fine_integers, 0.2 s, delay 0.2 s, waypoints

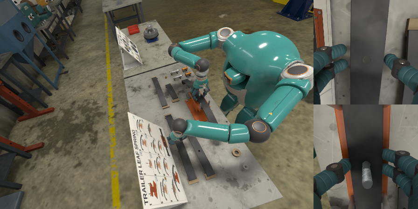R 357 -42 140, 4 6 -100, 99 -15 3, 38, tips 0 -27 145, 12 28 147, -12 28 147. L 610 125 58, 0 -18 -98, -99 14 -2, 51, tips 0 34 145, 12 -34 147, -12 -33 147. Base. Camera 748 468 864, -13 -63 -77, -91 38 -17
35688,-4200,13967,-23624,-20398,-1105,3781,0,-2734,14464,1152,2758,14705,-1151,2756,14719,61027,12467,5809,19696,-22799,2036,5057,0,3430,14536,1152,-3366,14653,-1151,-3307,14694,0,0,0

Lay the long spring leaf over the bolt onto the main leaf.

35688,-4200,13167,-23626,-20402,-1134,2395,0,-2333,14309,1152,2458,14602,-1151,2451,14604,60964,12462,5923,19704,-22808,2053,2687,0,2940,14536,1152,-2617,14658,-1151,-2414,14698,-25,59,0
